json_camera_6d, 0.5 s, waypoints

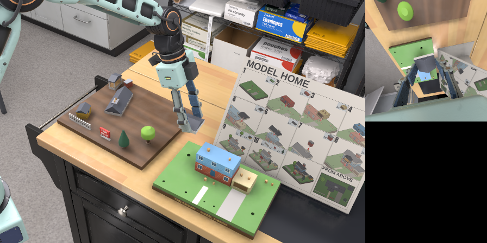R 24 -10 1075, 25 82 52, 46 -57 68, 57. Base. Camera 865, 6 -75 -66
{"arm": {"position": [0.024, -0.010, 1.075], "rotation": [-0.853, -0.071, 0.517, 0.458, -0.574, 0.678], "gripper": 0.057}, "base": [0.000, 0.000, 0.000]}

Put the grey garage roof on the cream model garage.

{"arm": {"position": [0.164, 0.083, 1.010], "rotation": [-0.832, -0.091, 0.547, 0.497, -0.558, 0.664], "gripper": 0.047}, "base": [0.000, 0.000, 0.000]}
